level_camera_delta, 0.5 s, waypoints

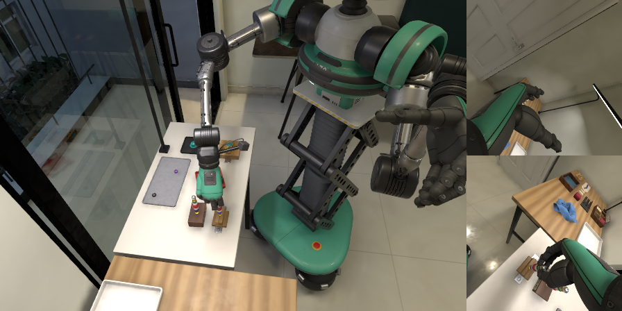R -82 798 576, -1 97 22, 2 23 -97, 4, tips 15 38 124, 24 57 125, 6 57 125, -10 40 59, -21 40 53. L 215 300 283, -93 -6 -36, -32 -31 89, 96, tips 15 12 123, 21 -106 124, 4 -106 125, -13 -107 122, -28 -104 102. Camera 912, -3 72 69, 100 4 0

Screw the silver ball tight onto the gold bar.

R500499499500628500496t502508498i499495498m500496498r500501497l500501499 L500500500
